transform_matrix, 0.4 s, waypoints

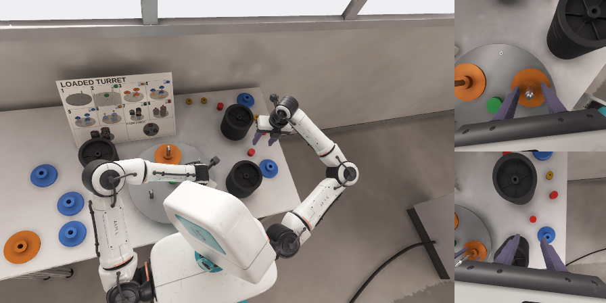R 441 -345 203, 0 0 -100, -25 -97 0, 57. L 350 -65 78, 13 -15 -98, -74 -67 0, 57. Base. Camera 32 146 1196, 35 -30 -89, -28 -94 20
right matrix: 0.969 -0.247 -0.001 0.441 -0.247 -0.969 -0.003 -0.345 0.000 0.003 -1.000 0.203; gripper: 0.057
left matrix: 0.654 -0.745 0.134 0.350 -0.730 -0.667 -0.146 -0.065 0.198 -0.002 -0.980 0.078; gripper: 0.057
base: 0.000 0.000 0.000

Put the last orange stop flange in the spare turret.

right matrix: 0.969 -0.247 -0.001 0.440 -0.247 -0.969 -0.003 -0.345 0.000 0.003 -1.000 0.203
left matrix: 0.677 -0.724 0.130 0.348 -0.711 -0.689 -0.141 -0.038 0.191 0.003 -0.981 0.159
